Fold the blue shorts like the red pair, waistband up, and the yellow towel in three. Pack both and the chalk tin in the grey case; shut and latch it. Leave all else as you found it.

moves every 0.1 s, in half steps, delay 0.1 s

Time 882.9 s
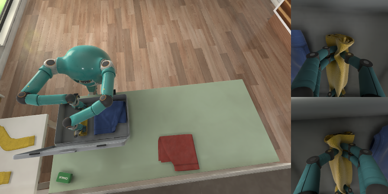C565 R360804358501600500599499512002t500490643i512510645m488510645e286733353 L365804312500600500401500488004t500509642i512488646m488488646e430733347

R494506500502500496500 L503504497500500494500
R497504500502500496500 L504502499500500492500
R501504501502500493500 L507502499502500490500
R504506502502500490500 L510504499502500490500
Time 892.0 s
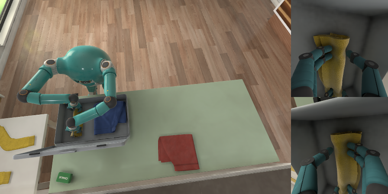C565 R344801356466594496593534512037t500475646i512528647m488529647e293725353 L350801310465594496407465488036t500526645i512472646m488472646e436738347

R497494500500500497500t500498500 L497494500500500497500
R500490500500500494500t500497500 L500490500500500494500t500502500m500496500
R501490499502500493500t500498500i500502500 L500486500500500494500i500500501
R501488499t500498500m500498500 L501486501500500494500t500502500i500503500m500501500
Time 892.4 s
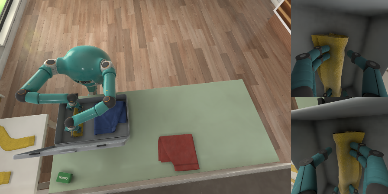C565 R344800356469595496594532512046t500472646i512535647m488534647e291725354 L350800309468595496406468488044t500528645i512467646m488467646e435737346

R503488500500502494500i500496500m500495500 L501486501499500493500m500503500
R503488500502502493500t500499500i500495500 L503488500500500492500i500503500m500504500
R510488502502500493500i500495500 L511486501500502492500
R520486501500500492500 L521488503500502492500e501478504
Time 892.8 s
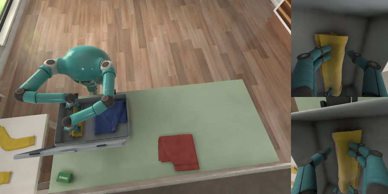C565 R344797356473596497596527511044t500470646i512532647m488530647e288724355 L350797310473596496404473488043t500530645i512470646m488469646e433734347

R527486503500500492500 L525488501500500492500e507482505
R527488503500500492500 L524486503502498493500e504488502
R524494503502500493500 L525494504502500493500
R523498501500500494500 L522498504500500494500
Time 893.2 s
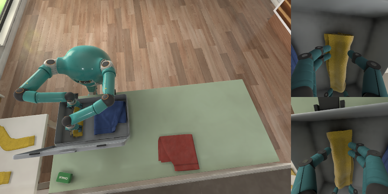C565 R350794356479598498597521512043t500470646i512530647m488530647e289723355 L356794310479598497403479488042t500530645i512471647m488470646e434731347

R522502504500500494500 L522504504502500493500
R521502503 L520500501
R511502501500500497500 L511500501
hold
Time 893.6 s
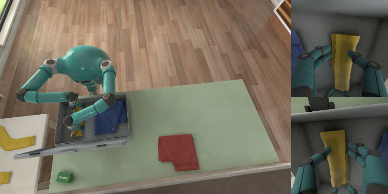C565 R355795357482598498598518512043t500470646i512530647m488530647e292723354 L361795311482598497402482488042t500530645i512471647m488470646e436730348

R500500500 L500500500
hold
Rt500498500i500501500m500501500 Lt500502500i500499500m500499500
R501506499500500503500 L503506500
R503512500500500506500t500496500i500503500m500503500 L505512503501500504500t500504500i500497500m500497500
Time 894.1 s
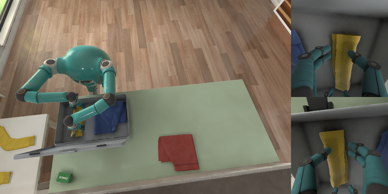C565 R355795357483598498598517512043t500470646i512530647m488530647e292724354 L361795311482598497402482488042t500530645i512471647m488470646e437730348

R503518500500500508500 L508518503500500508500i500497500
R503520500498498510500t500497500i500503500m500503500 L510522502498500510500t500504500i500496500m500497500
R503526500500498508500 L507526502500500508500
R501530501500500506500i500502500m500502500 L504530502500500506500m500498500
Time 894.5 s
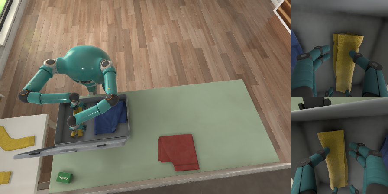C565 R355798357477597497597523512049t500466646i512532647m488532647e296725353 L362798311478597497403477488049t500534645i512468646m488468646e441732348

R500528500 L500530500
R500524500499500501500 L500526500
R500522500e507502499 L500520500
R500516500e504504499 L500516500
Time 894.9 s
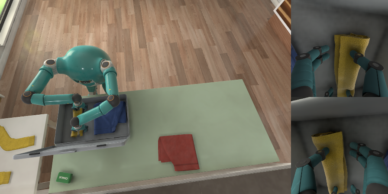C565 R355804357474597497596526512052t500465646i512534647m488534647e299728351 L362804312475597497404475488052t500535645i512466646m488466646e443736348

R500508500e500502500 Lt500499500
Re500502500 L500504500e497496500
R500504500
Rt500503500
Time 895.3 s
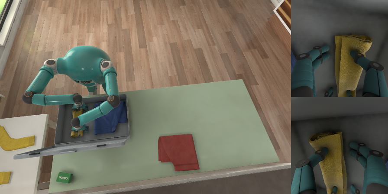C565 R355806357474596497596526512054t500463646i512534647m488534647e300728351 L363806312475597497404475488053t500536645i512466646m488466646e443737348

hold
L501502499500500500500t500498500
Rt500504500
hold
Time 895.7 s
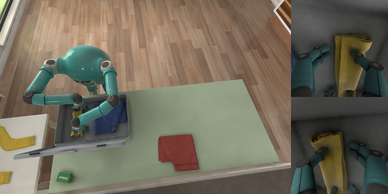C565 R355806357474596497596526512053t500463646i512534647m488534647e300729351 L363806312474597497404474488053t500536645i512466646m488466646e443736348

Lt500498500m500500501
L500504500
Rt500504499
R500504500 L500506500t500498500
hold
Rt500504500 Lm500499500
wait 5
Rt500503500i500499500m500499500 Lm500500501
R499506501t500505499i500497499m500496499 L500506500t500495499i500503500m500503500
R496506501t500510498i500493499m500493499 L497508500t500491498i500507499m500507499
R494506500t500518496i500487498m500487498 L494508500t500483496i500513498m500513498
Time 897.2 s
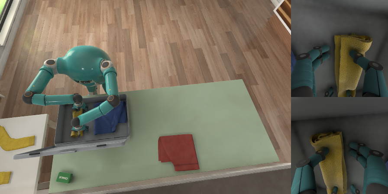C565 R355806357474596496596526512050t500465645i512532646m488532646e300729351 L363806312475597497404474488049t500533645i512467646m488466646e443736348

R494504500t500518496i500488498m500488498 Lt500484496i500513497m500514497
R496504501t500523493i500484496m500484496 L496504498t500481495i500515497m500515497
R499504501t500500501i500500501m500500501 L499504499t500489498i500509499m500509499
R496504501t500501502i500498501m500498501 L497504500t500511505i500494503m500494503
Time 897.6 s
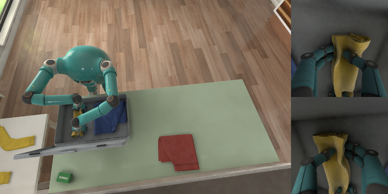C565 R354807357474596496596526512016t500484641i512518643m488517644e299729351 L361807312475597497404474488016t500515641i512482644m488481644e442737348

R494504500t500499502i500499501m500498501 L496504498t500516506
R494506500t500499501i500498500m500498500 L493506498t500518506i500491503m500491503
R492506500t500493503i500503501m500503501 Lt500511504i500497502m500497502
Rt500491504i500505502m500505502 L496508498
